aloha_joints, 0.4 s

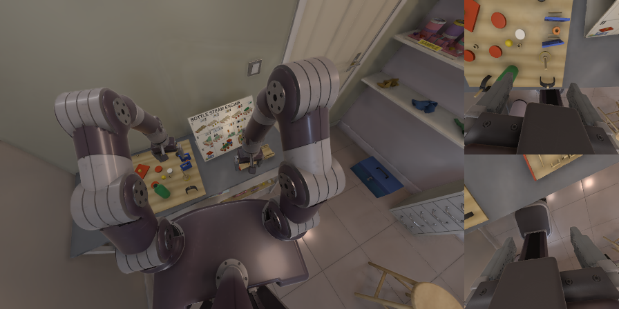R joints -9 13 17 132 0 17 9, 317 -147 256, 0 0 -100, 0 -100 0, 94. L joints 2 26 21 102 0 31 -2, 440 202 241, 0 0 -100, 0 -100 0, 94. Torso joints 851. Base. Camera 8 -13 892, 51 -10 -85, -19 -98 0
[0.035, 0.460, 0.364, 1.775, 0.000, 0.542, -0.035, 1.00, -0.164, 0.229, 0.304, 2.309, 0.000, 0.301, 0.164, 1.00, 0.851, 0.000, 0.000, 0.000]

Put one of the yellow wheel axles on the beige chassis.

[0.036, 0.461, 0.365, 1.772, 0.000, 0.544, -0.036, 1.00, -0.165, 0.232, 0.296, 2.310, -0.001, 0.303, 0.166, 1.00, 0.810, 0.000, 0.000, 0.000]
